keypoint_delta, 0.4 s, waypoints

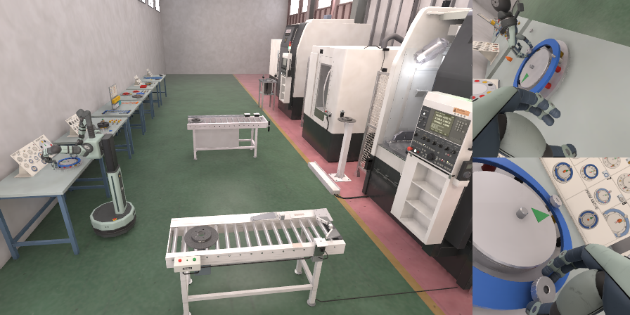R -1993 1399 3092, 1 100 0, -87 1 -49, 34, tips 12 16 104, 20 62 105, 5 63 105, -8 34 55. L -1951 1336 2651, 0 100 0, 13 0 -99, 35, tips 12 -16 104, 20 -63 105, 5 -63 105, -8 -34 55. Base. Camera 2307, 1 41 91, 100 -1 0

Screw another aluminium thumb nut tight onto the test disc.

R501500500459500532537500468t500500500i500500500m500501500r500500500 L500500500500500500500500500t500501500i500500500m500500500r500500500 B500500500
